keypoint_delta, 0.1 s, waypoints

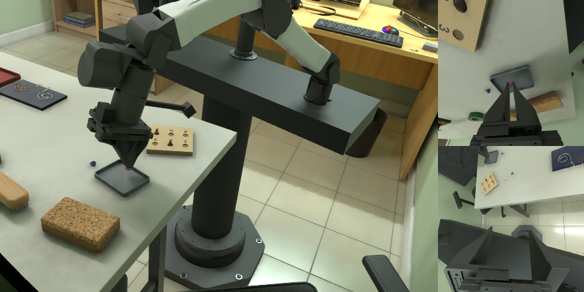R -150 324 1079, 12 79 -60, -77 46 44, 75. L -122 472 616, -27 94 -20, 60 0 -80, 8. Camera 508, 6 56 83, 99 -11 0

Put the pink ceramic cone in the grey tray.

L500511500497500503503500496
